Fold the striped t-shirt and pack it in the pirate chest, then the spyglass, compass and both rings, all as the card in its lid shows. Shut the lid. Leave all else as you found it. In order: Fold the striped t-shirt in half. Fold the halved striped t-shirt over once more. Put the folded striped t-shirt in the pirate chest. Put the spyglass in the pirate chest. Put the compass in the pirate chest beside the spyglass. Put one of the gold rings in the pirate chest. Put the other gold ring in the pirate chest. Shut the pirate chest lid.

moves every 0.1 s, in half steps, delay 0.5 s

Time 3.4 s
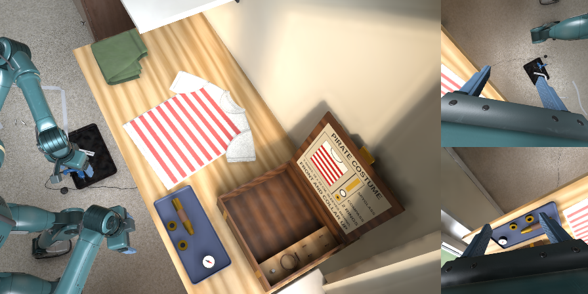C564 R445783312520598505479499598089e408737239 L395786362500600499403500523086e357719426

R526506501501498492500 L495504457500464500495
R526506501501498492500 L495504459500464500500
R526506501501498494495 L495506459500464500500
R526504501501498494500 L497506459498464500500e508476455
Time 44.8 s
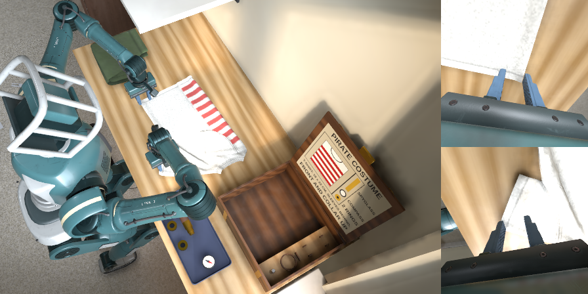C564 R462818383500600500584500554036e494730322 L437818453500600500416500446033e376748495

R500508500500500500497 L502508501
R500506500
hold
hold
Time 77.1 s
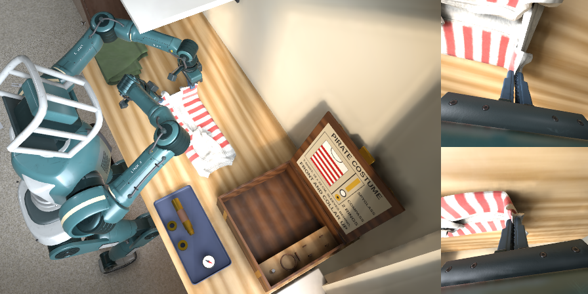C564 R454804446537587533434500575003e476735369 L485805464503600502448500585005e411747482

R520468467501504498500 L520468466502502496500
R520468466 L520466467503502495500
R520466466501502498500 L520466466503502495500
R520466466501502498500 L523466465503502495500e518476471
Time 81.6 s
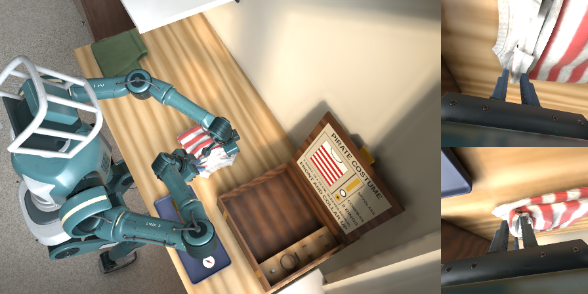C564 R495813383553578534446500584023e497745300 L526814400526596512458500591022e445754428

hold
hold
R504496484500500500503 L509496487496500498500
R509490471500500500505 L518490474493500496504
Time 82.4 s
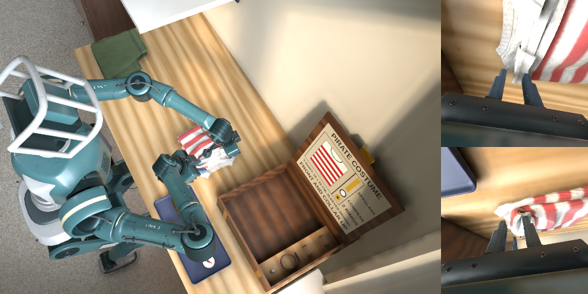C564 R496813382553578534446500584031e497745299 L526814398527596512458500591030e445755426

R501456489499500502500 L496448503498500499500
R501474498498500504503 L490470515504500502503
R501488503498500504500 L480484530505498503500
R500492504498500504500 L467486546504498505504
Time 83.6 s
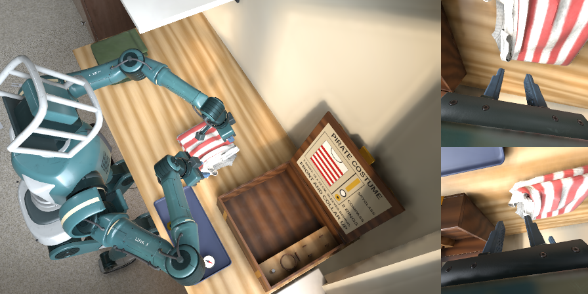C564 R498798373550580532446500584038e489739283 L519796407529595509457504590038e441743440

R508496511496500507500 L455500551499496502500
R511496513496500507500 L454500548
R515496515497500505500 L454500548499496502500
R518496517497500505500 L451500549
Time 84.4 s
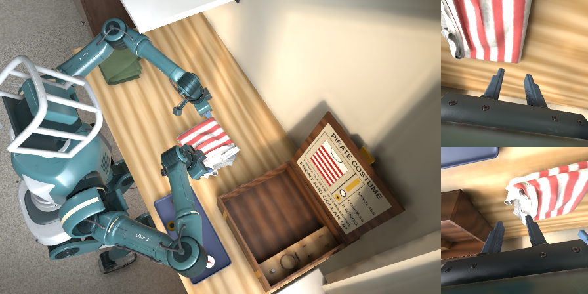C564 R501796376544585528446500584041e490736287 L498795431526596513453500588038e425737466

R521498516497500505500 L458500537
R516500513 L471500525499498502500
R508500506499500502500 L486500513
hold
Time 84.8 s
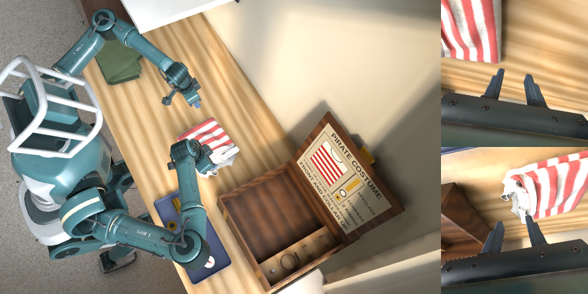C564 R505795380540588526446500584041e491735291 L488795441525596514451500587038e415737476

hold
hold
hold
R503500499499508502500 L496500500500492500500
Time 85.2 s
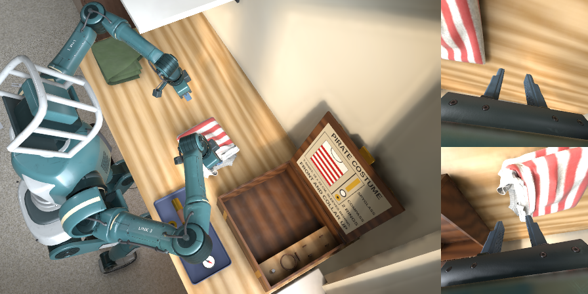C564 R509795384537590524446499584041e493735295 L480795448524596514449500586038e406736483

R505500498500516504500 L492500498497484501500
R507500499501524507500 L489500499495476502500
R510500498500532509500e502490522 L487500500494470503500
R509500500501536512500e501488523 L485500499491466504500
R509500500501536512497 L483502498491464504500
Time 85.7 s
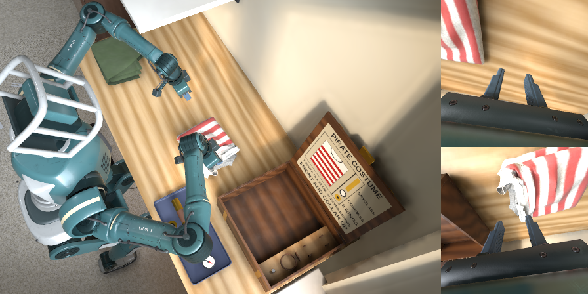C564 R509795384536590524446499584041e493734296 L480795448523596514449500586038e405736483

R509500500501534512500 L486500497491464504500
R509500500501534512500 L486500497493466505500
R508502502501534512500 L486500497494466503500e498492499
R506502501502536510500 L486502497492466503500e496492500
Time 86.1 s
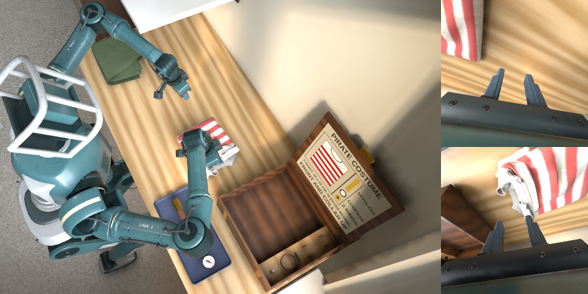C564 R511795383535592516464497593041e493733299 L477795447519597514433502574038e405736483

R506502501502536510500 L488502498492466503500
R505502503501534512500 L488502498491466504500
R505500503501534512500 L488500498491466504500
R505500503501534512500 L486500497491466504500
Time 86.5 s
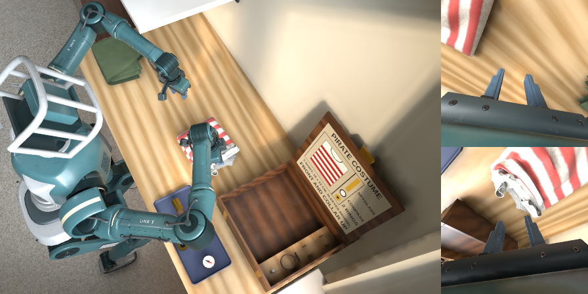C564 R512795384530595508490494599038e494732303 L474795447512598512416504554038e405736482

R505500503501534512500 L488502498493466505500
R504500505501536512500 L490502497493464505500
R502500505501536512500 L490502497492464503500
R502500505502534510497e500496518 L490500497492466503497
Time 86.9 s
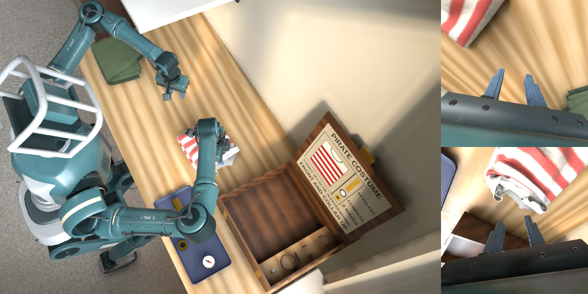C564 R514796384523597502517494598038e495732308 L471796446507599509405504531038e405735482

R502500505501534507497 L491500495492466503500
R503500506501536507500 L493500496495466502500e495494502
R503502506502536505500 L493502496496464500500e493492501
R504502509504536502500 L494502494496464498500
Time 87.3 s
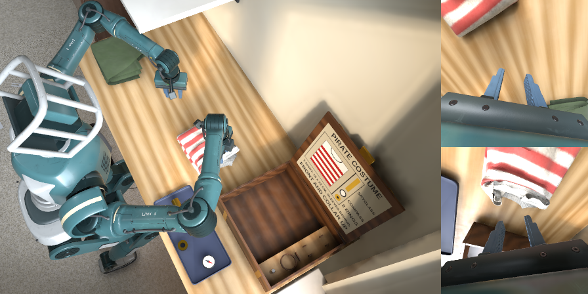C564 R515796385514599497542497591038e495733312 L469796446502600504400502505038e404735483

R502502513504536500500 L494502494496464498500
R503500515504536500500 L495500493497464496500
R502502517502536501500 L496502491497464496500
R501502519502536501500 L497502489496464498500
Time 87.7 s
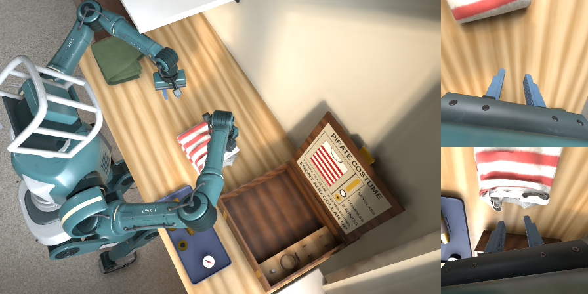C564 R515796386507600495565500576035e495732315 L467796445500600500402500479035e403735484

R501502519502536501500 L497502489496464498500
R502504522504536500500 L496502486496464498500
R501504523504536500500 L498502487497464496500
R499504524504536502500 L499504486497464496500e497488496
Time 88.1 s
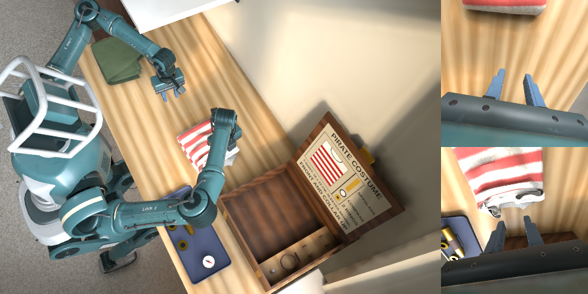C564 R516796389505600496583498556035e495733317 L465796443503600498412501453035e401735484

R500504525502536501500 L499504486496464498500e500486496
R500504525503538499500 L499502484496464498500
R499504527504538500500 L499502484496462498500
R498504526504536502500 L499504484497462496500
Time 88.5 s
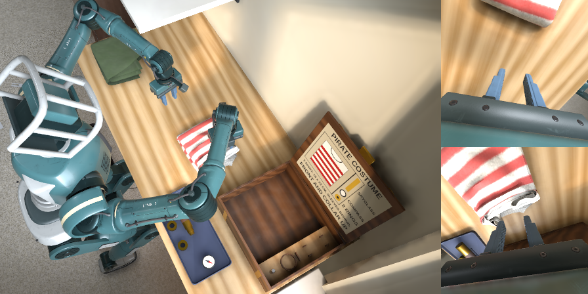C564 R516797393503600497595498532035e495733322 L465797441505600497427501431035e400734484

R498504529502534501500 L501504485497464496500
R497504528503536499500 L501504485497464496500
R496504529503536499500e492494528 L504504484498464495500
R496506529502534501500 L507504483499464493500
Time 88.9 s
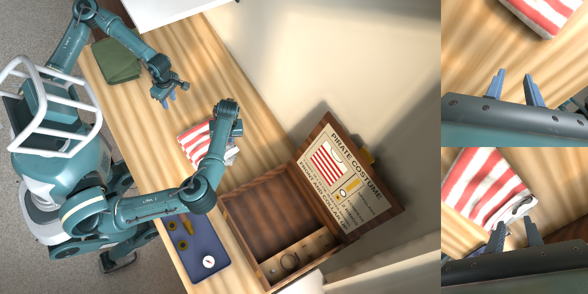C564 R516798399501600498600499505035e495733327 L465797438507600497449501414035e401732483

R493506530500532500500 L508506481498464490500
R490508531500532500500 L509508480498464490500e511482483
R489508533501532498500 L509508478500466491500
R490510536501532498500 L513508475501466489500
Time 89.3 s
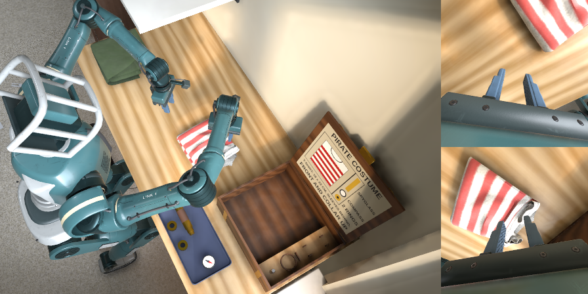C564 R515799404500600500598500478035e495733332 L465798434511599497474500403035e401730482

R487512538500532500500 L513512475500464491500
R486514540500534500500 L514512473500464491500
R485514542500534500500 L515514472500464491500
R483516545501532498500 L514516469498464490500
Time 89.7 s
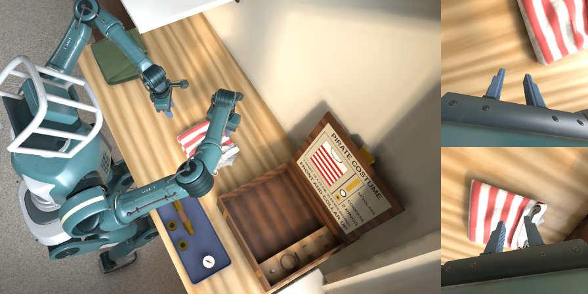C564 R513800411500600500589500455035e493733338 L467800430517598501501501400035e403728480

R478524550497530496500 L520524467497466489500
R473530551494526494500 L523530465495468488500
R474530545492520494500 L521528468494472490500
R480522533494516494500 L518522475495480493500
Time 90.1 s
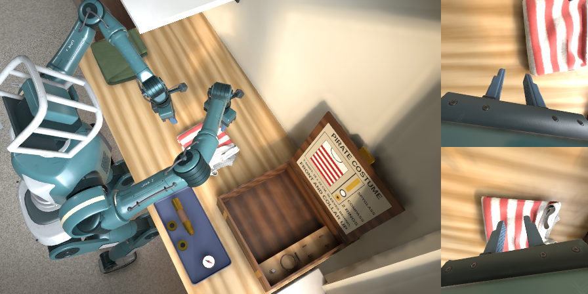C564 R510803419500600500575500434035e491734346 L470802425523597507527501404035e409725474

R488512519 L510512485496490495500
hold
hold
R500500500 L500500500
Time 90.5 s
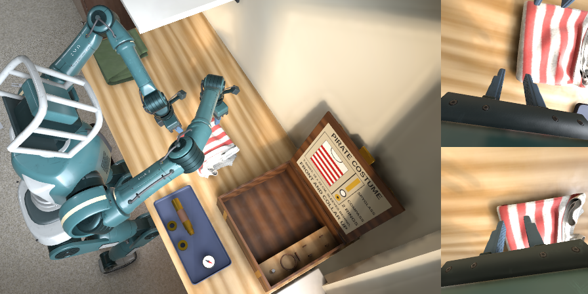C564 R505808430502600496560496420035e486738358 L474808418528595511549496413035e417724467

hold
R499504502 L500504500e501494494
R499510502 L500510500e504498493
R498516504 L501514498
R498518504 L501518498
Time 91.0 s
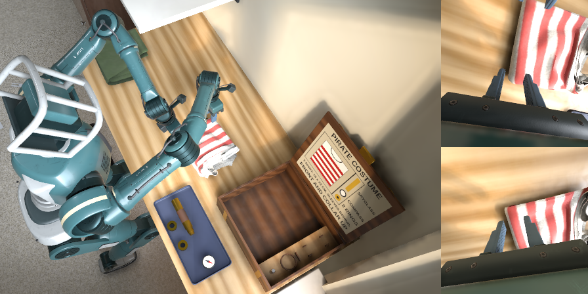C564 R503811433504600494555493417035e483741364 L476810415530595511555493417035e420726465

R496520503 L501520498
R500522500 L501522498
R500522500 L500522500
R500520500 L500522500
R500520500 L500522500
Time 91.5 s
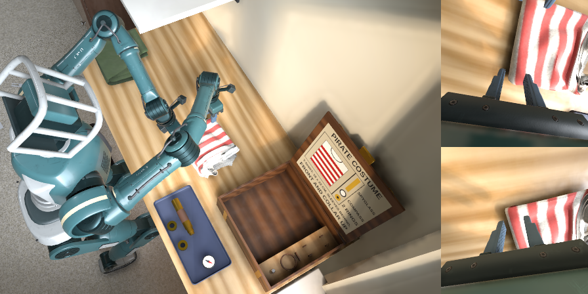C564 R503812433504600494555493417035e483742364 L476812415530595511555493417035e421726464

R501522498 L500520500
R500518500 L500516500
R500512500 L500512500
hold
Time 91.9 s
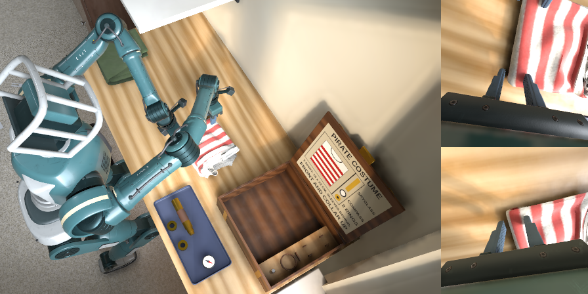C564 R502817434504600494555493417035e483744365 L476816415530595511555493417035e423728463

L499506502
hold
hold
hold
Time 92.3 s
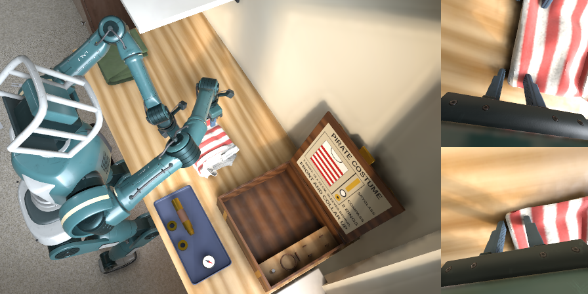C564 R502821433504600494555493417035e483746366 L476820415530595511555492417035e424730463

R503502499500500500495 L501506498501500503495
R504502497500500500491 L502504496501500503491
R505502496
R502502496500500500493 L501506498502500501493
R502504496
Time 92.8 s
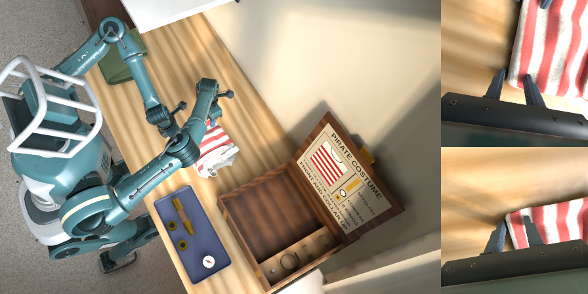C564 R502821433504600494555493417035e483747366 L476820415530595511555492417035e424730463

R504504497500500500497 L501506498502500501496
R504504497 L502506496
R503504495500500500494 L502506496499500502494
R503504495 L502506496
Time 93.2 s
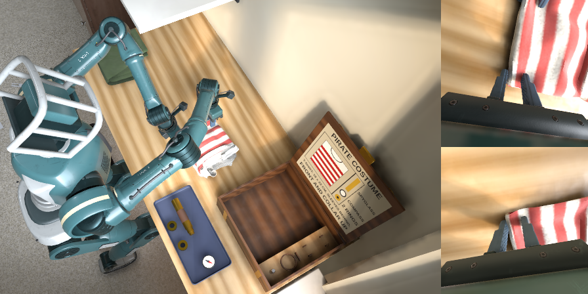C564 R503821433504600494555493417022e483746365 L477820414530595511555492417023e425731463

R505504496500500500495 L502506496501500503494
R505504496 L503506495502500501500
R506504494 L503506495
L500506496
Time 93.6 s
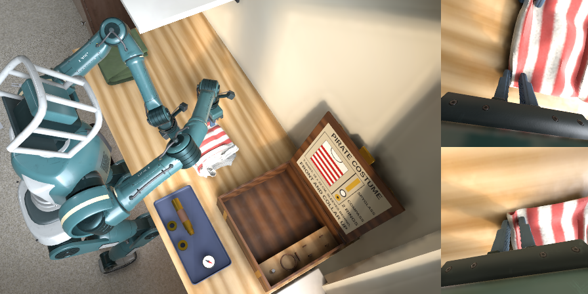C564 R503821432504600494555493417015e484746365 L477820413530595511555493417015e426731462

hold
L501506498499500502496
R501504498500500500496 L501506498
R502504496 L499508497
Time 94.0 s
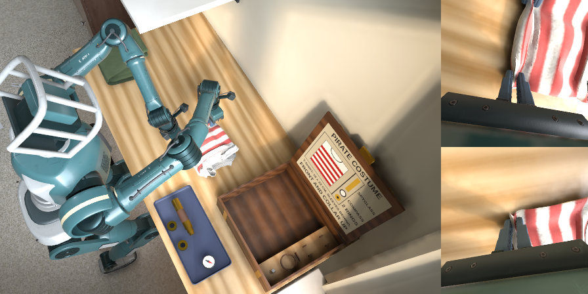C564 R503821431504600495555493417010e484746364 L478820413530595512555493417010e426731461

hold
hold
hold
hold
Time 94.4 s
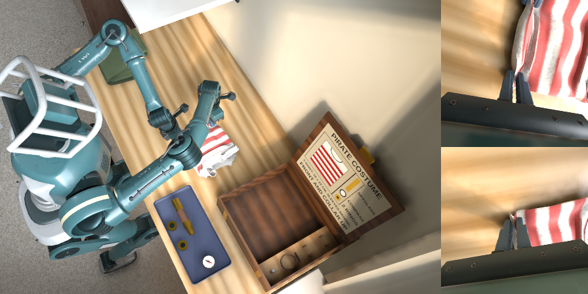C564 R504821431504600495555493417010e485746363 L478820412530595512555493417008e426731461

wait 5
R503492499 L499496497
R505478496 L499484497
R506462494 L499468497
R506450492e496464491 L502456496
R507444490e497464489 L504448493
R509444487 L506446489
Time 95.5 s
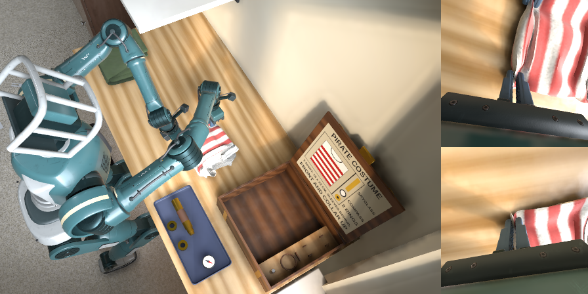C564 R504821431504600495555493417007e485746363 L478820412530595512555493417007e427731461

R511446483 L510446485
R511446479 L512448481e497474480
R512450477502500501500 L515450476502500501500e500476475
R516452474 L514450473
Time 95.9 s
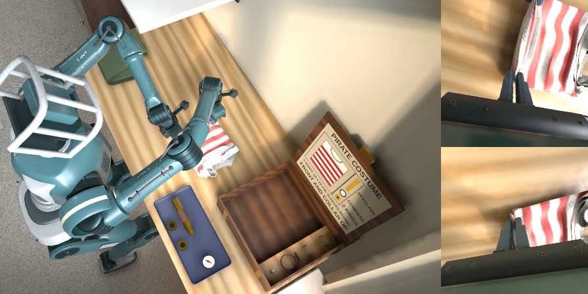C564 R505813429504600495555493417007e485741361 L478812411530595512555493417007e425728461

R514454473501500503500 L515452472502500501500
R515454472501502503500 L515454472502500501500
R516454470504502502500 L516456470504502502500
R514456469 L516456470
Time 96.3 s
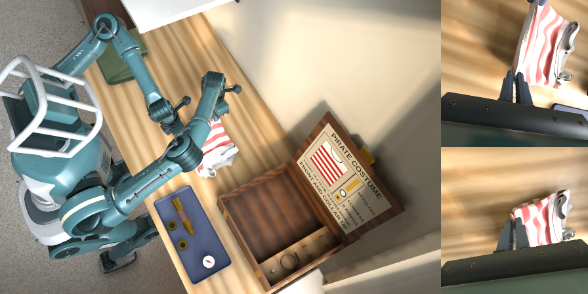C564 R508801426504600495555493417007e485734357 L481801408529595512555493417007e423723459

R515456467504502502500 L514456469504502502500
R515456467503502504500 L514456469503502504500
R516456465503504504500 L514458469504504502500
R513458466504504502500 L511458470504504502500
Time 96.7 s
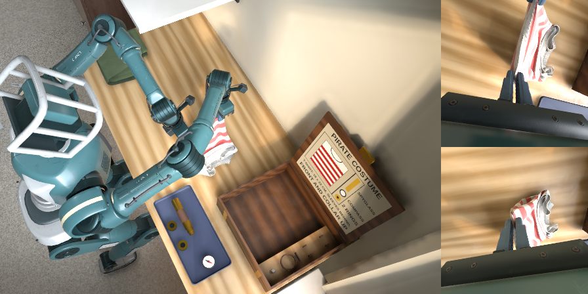C564 R511791420503600496555495417007e486730351 L484791402529595513555495417007e424719453

R512458464504506502500 L509458471504506502500
R511460463504508502500 L506458472502508501500
R507460461502514501500 L501460473502512501500
R504462459502518501500 L497462476502516501500
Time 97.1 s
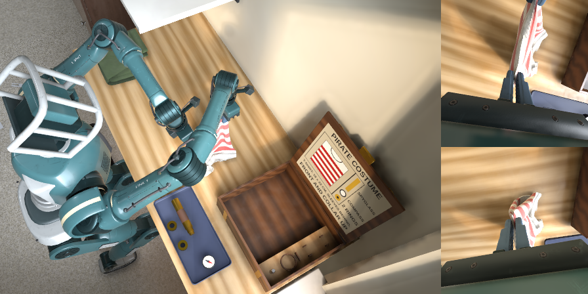C564 R515781413501600499554498416007e487725344 L487781396527595515554498416007e426717446

R502464458502520501500 L493464478502520501500
R501468460503520504500e491478461 L491466482502522501500
R499470463503522504500 L491470486502522501500
R498470465502524501500 L491472491504524500500
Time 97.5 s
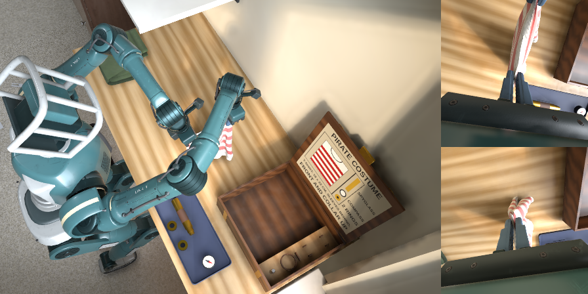C564 R517773405500600501549501413007e488722336 L489772389526595516549501413007e427715439

R499474468502524501500 L492474494504524500500
R500476470502524501500 L493476496504524502500
R500480475504524502500 L495480502504524502500
R499482477504524500500 L495482504502524501500
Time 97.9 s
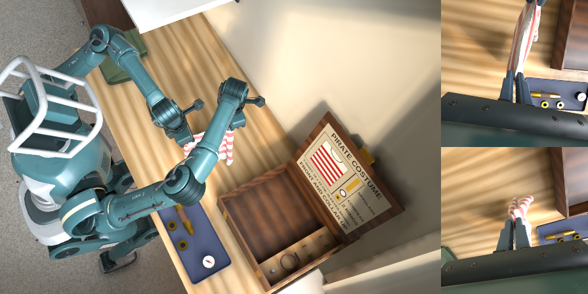C564 R518765396499600503536503407007e487717327 L487765385528595513536502407007e426713437

R499482477503524499500 L496482503503522499500
R498482478503522499500 L495482504504522500500
R498484478504522502500 L495484504504524500500
R498486478504524502500 L497486505504524500500
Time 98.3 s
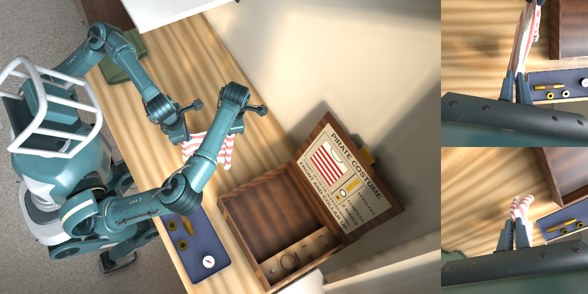C564 R518759390499600505519505402006e485714321 L486759384529595510519505402006e425711438

R497486480504524500500 L499488506504524500500
R494486481503524499500 L499486506504524500500
R495486479503524499500 L499486506503522499500
R494488481503524499500 L501488507503522499500
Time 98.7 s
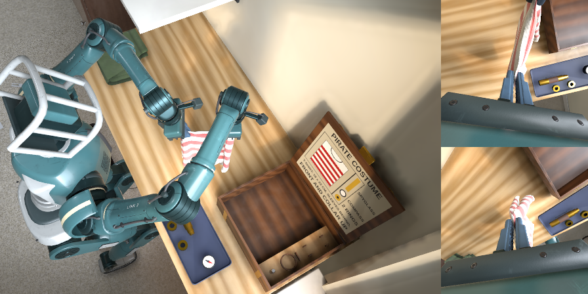C564 R517756385500600508502508400006e484712315 L485755385531595508502508400006e424711440

R496488482504524500500 L501490507504524500500
R494490481504522500500 L501488507504524500500
R494490481503522499500 L503488508503524499500
R493490483504524497500 L503490506504522497500
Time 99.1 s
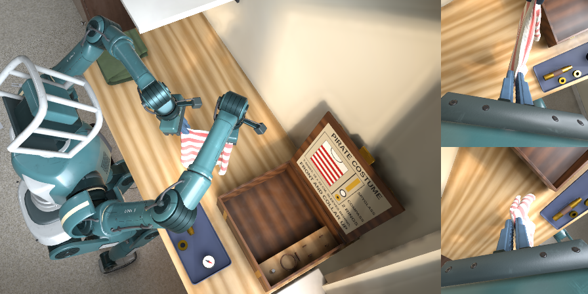C564 R517753381502599510484510402006e482711309 L485753386532594505484511402006e423711443

R492490485504524497500 L503492506504522497500
R491490482503524499500e497504476 L503490506505524498500
R493490483503524499500 L505490507504524500500
R492492485504524497500 L505492507503524499500
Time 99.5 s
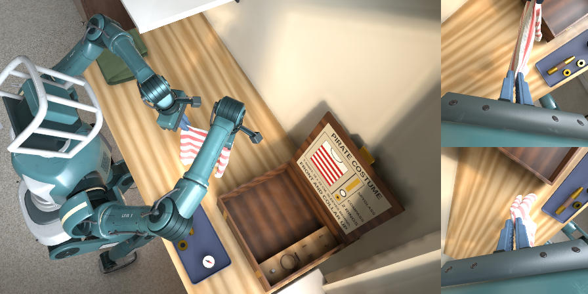C564 R516750376504599513468513406006e480710304 L485750387533594501467513406006e423712445

R491492484504522497500e493504478 L506492506504524497500
R490492485503522499500e500512479 L506492506504524497500
R492494485503524499500e498508483 L508492506504522497500
R491494486502524496500 L507494508504522497500
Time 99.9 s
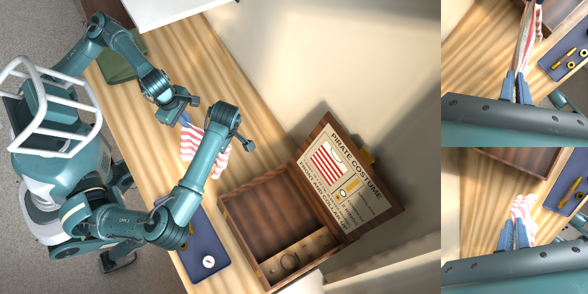C564 R514748373508599514452516414006e478709299 L486748389535594498452516414006e423713448

R489492487502524496500 L506492506504524497500
R489492487504524497500e495502484 L507492504502524496500
R490494488504524497500e501508485 L509494505502524496500
R490496488501522498500e499506488 L511494506504522497500
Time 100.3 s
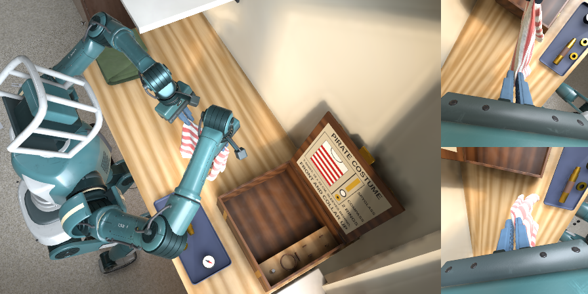C564 R512746370512598515438519424006e477710294 L487746390535593494438519424006e423715450

R488494489501522498500 L511494506504522497500
R487494491502522496500 L509494505502522496500
R490496493502520496500 L507496504502520496500
R494498494501514498500e498502495 L505498503501514498500
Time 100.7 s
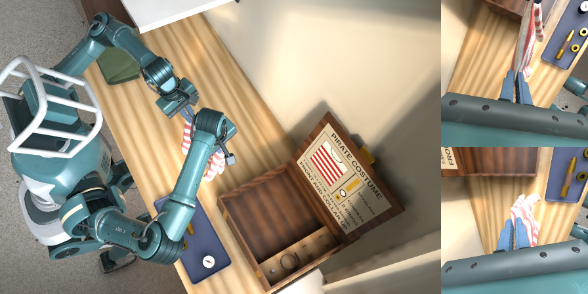C564 R510745367517597515426523437006e475710291 L489745391536593490426522436006e423717451

R497498496500508500490e504504497
L502500501500502500500
R500500500500500500500
hold
